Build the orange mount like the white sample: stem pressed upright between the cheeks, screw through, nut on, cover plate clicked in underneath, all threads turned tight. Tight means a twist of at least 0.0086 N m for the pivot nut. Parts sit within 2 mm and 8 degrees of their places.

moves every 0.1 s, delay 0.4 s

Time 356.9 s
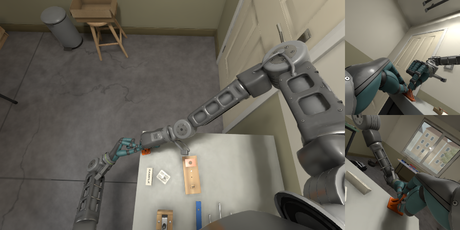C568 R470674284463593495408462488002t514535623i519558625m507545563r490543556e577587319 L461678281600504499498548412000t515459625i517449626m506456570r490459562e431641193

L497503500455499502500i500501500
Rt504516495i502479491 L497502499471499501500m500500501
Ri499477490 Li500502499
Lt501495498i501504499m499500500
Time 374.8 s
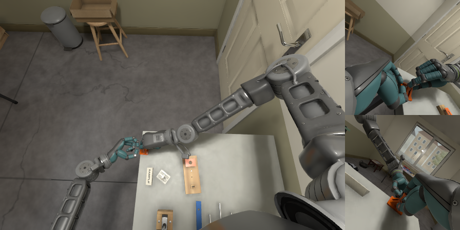C568 R470674284455589499411455494002t517536623i516560625m507545563r490543556e583595315 L462680280597526497500487401000t517466605i519444607m506457574r490460565e411631176

hold
hold
L501499500502502500500t500503500i499497500
L502499500505503500500
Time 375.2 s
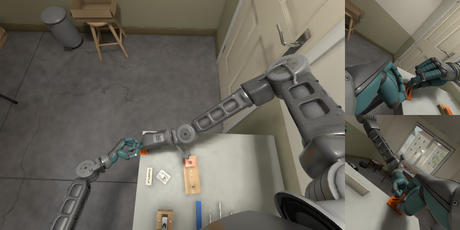C568 R470674284455589499411455494002t517536623i516560625m507545563r490543556e583595315 L463680280596527496500487401000t518462605i519446606m506457572r490460565e411631175

L502500499507502500500
L503501498507501500500
L503500499506501499500
L503500499505500499500
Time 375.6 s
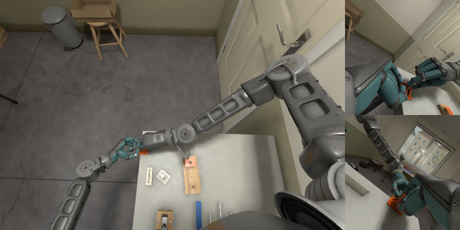C568 R470674284455589499411455494002t517536623i516560625m507545563r490543556e583595315 L463680280596527496499488401000t518464607i519442608m506456575r490460566e411631176

L503500500
L503500499501500500500
hold
hold
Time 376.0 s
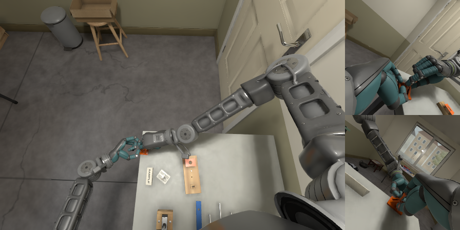C568 R470674284455589499411455494002t517536623i516560625m507545563r490543556e583595315 L464680280596527496497498400003t518466606i518440607m506456575r490460566e414633176

hold
Lt500495500i501505500
hold
Li500505500
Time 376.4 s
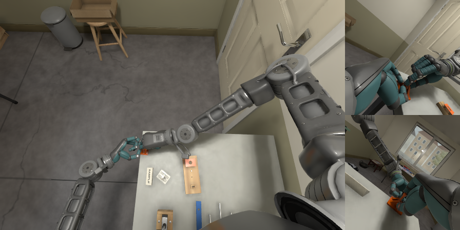C568 R470674284455589498411455494002t517536623i516560625m507545563r490543556e583595315 L465680280596527497497501400003t518466606i518440607m506456575r490460566e415634176

Li500505500
Lt500503500i500502500
Lt500500499i500501499m500500499r500500499
Lt501498498i501503498m500500497r500500497
Lt501495498i501505498m500500497
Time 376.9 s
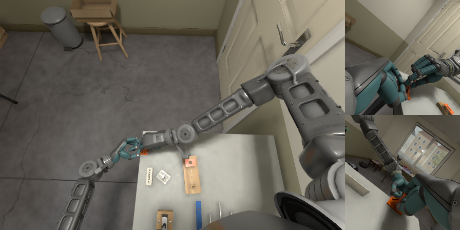C568 R470674284455589498411455494002t517536623i516560625m507545563r490543556e583595315 L465680280596527497497500400000t518462606i519445608m506456575r490460566e415634176

L501500499503500500500t501495498i501505498m500500497r500500497
L501500499507500500500t501494497i501506497m500500497r500500497
L501500499510500499500t500493496i501507496m500500497r500500497
L501500499512500499500t500492496m500500497r500500497
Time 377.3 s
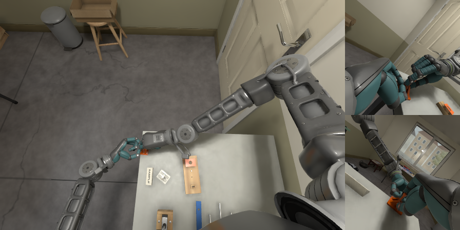C568 R470674284455589498411455494002t517536623i516560625m507545563r490543556e583595315 L465680280596527497497500400000t518463606i519446607m506457573r490460565e415634176

L501500499512500499500t501492496m500500497r500499497
L501500499512500499500m500500497
L501500500509500499500
Li502508495m500500497r500499498
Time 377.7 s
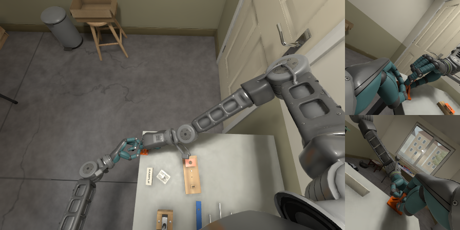C568 R470674284455589498411455494002t517536623i516560625m507545563r490543556e583595315 L465680280596527499497509400000t518463606i519447608m506456569r490460561e418636175

L501500500
L501500500501500500500
Ri502483494 Lt498492496i500509494m500499499r500499499
hold
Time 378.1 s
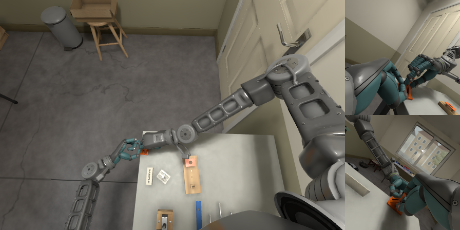C568 R470674284455589498411455494002t517535623i516560625m507545563r490543556e583595315 L465680280597525503497525403000t519462606i519447608m507456566r490459558e423638176

L501499499499500500500t499496498i499505497
L501499499496500500500t500500499i499500500m500501501r500501501
R500503499 L501500499493500500500t500502500i500498500
L500501500489499501500t501505501i501496500
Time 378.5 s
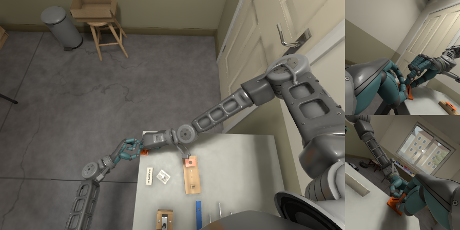C568 R470674284455589498411455494003t517535623i516560625m507545563r490543556e583595315 L465680281597526504497526403000t520462606i521447609m507456563r490458556e423638176

R500502499 L499500500486499501500t500504501
L499500500486500501500t500502500e482489501
R500502499 L499500500489500500500t500501500i500498500
hold
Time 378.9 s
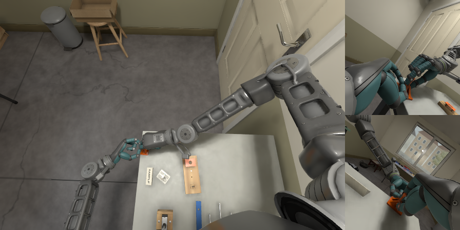C568 R470674284455589498411455494002t517535623i516560625m507545563r490543556e583595315 L465680280597526502496520402000t519463606i520446609m507456564r490458556e421638176

Lt499499500i499498500m500500504r500501504
Lm500500506r500501505
Rt503515495 Lt498499500i498499499m500500506r500501506
Lm500500506r500500505
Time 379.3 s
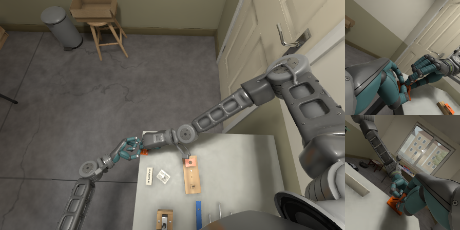C568 R470674284455589498411455494002t518535623i516560625m507545563r490543556e583595315 L464680280596527497497502400002t520466606i521443609m507457564r490458556e415634176

Rt502512496i502487496 Lr500500504
R500501499t501504499i501496499
R500500498500501500500t500499500i500501500 Lm500500501
R500500497499505501500t501497500i500503500 Lr500500501
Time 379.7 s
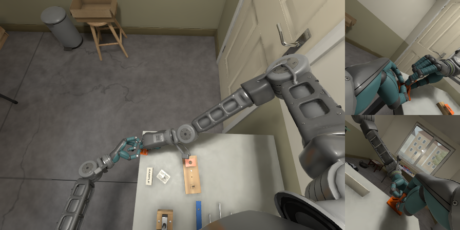C568 R470674284455589498411455494002t518535623i516560625m507545563r490543556e583595315 L464680280596527497497501400002t518465606i519441608m507457570r490460562e415634176

R499499496499510501500t501497500i500504500
R499499495499512500500
R499498496499511500500
R499499498500507500500 L500500500
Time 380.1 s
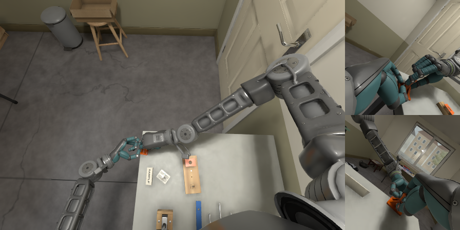C568 R470674284455589499411455495004t518534624i516561625m507545563r490543556e583594315 L464680280596527497497501400002t518465606i519441608m507457573r490460565e415634176

R500500499500503500500
R500500500
hold
hold
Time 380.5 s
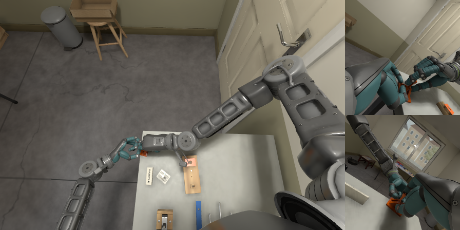C568 R469674283455589504411455509009t518531624i516564625m507545563r490543556e581596315 L464680280596527497497501400002t517465606i519441608m507457574r490460566e415634176

Rt500500499
Rt499497500i500502500m500499504r500499503
R501500500t497495500i499503500m500498507r500499505
R502500499500501500500t497496501m499498507r500499505
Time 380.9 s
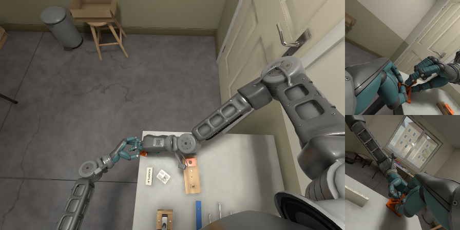C568 R469674282455589505412455511010t518530624i516565625m507545563r490543556e581596315 L464680280596527497497501400002t517465606i519441608m507457574r490460566e415634176

R501500498500504500500m499500506r500499506
R500500497500507500500i500501500m500500502r500499505
R499499497500509500500m500500502r500499504
R499499497500508500500m500500502
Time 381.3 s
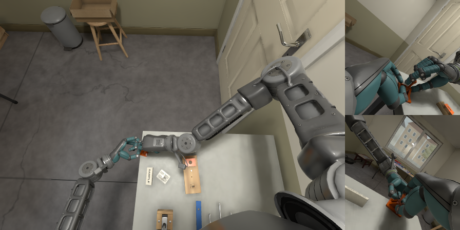C568 R469674282455589505412455511012t517528624i516566625m507544567r490542558e581596315 L464680280596527497497501400002t517465606i519441608m507457574r490460566e415634176

hold
Rm500501502
hold
hold
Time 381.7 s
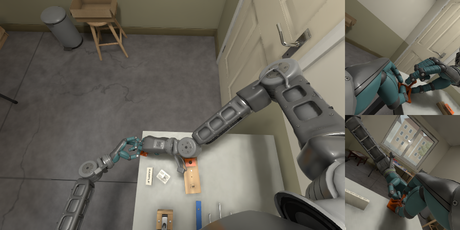C568 R470674282456589509413455519015t515526624i515569625m507543571r490540565e580598314 L464680280596527497497501400002t517465606i519441608m507457574r490460566e415634176

R500501500t500505500i500496500
R501501501
Ri500496500
Rt500504500i500496500
Rt500504500i500496500
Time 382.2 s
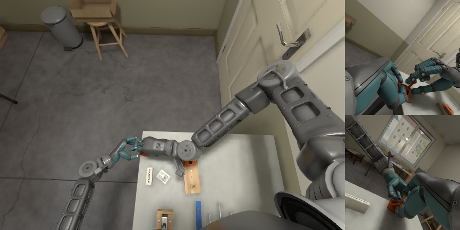C568 R470673281456589511414455522015t515526624i515569625m506544574r490540566e579599314 L464680280596527497497501400002t517465606i519441608m507457574r490460566e415634176

Ri500496500
Rt500501500i500499500
Rt500505499i500496499m500500499
Rt501510497i502491497m500500497r500500497
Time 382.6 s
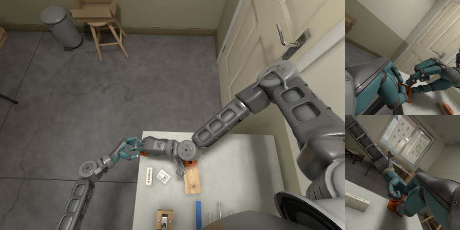C568 R470674282456589511414455522008t515531624i515564625m506544574r490540566e579599314 L464680280596527497497501400002t517465606i519441608m507457574r490460566e415634176

Rt501515495i502486495
Rm500500497r500500497
Rt501513496i502487496m500500497r500500497
Rt501513496m500500497r500500497
